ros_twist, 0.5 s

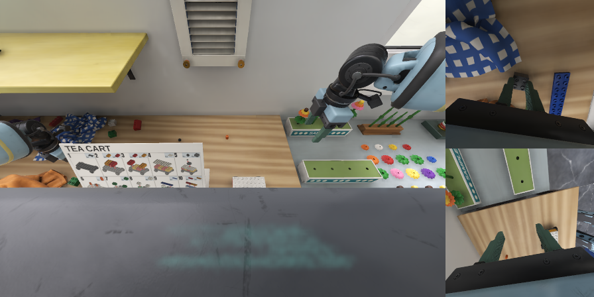R 439 -299 242, 0 0 -100, -100 0 0, 66. L 431 651 31, 0 0 -100, -39 -92 0, 25. Base. Head 0 57. Camera 118 0 622, 55 0 -84, 0 -100 0

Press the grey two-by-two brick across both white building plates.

right_twist: {linear: {x: 0.000, y: 0.000, z: 0.000}, angular: {x: 0.00, y: 0.00, z: 0.00}}
right_gripper: {position: 0.066}
left_twist: {linear: {x: -0.018, y: -0.003, z: 0.045}, angular: {x: -0.02, y: -0.02, z: 0.00}}
left_gripper: {position: 0.010}
cmd_vel: {linear: {x: 0.000, y: 0.000}, angular: {z: 0.000}}
head: {pan: 0.00, tilt: 0.00}
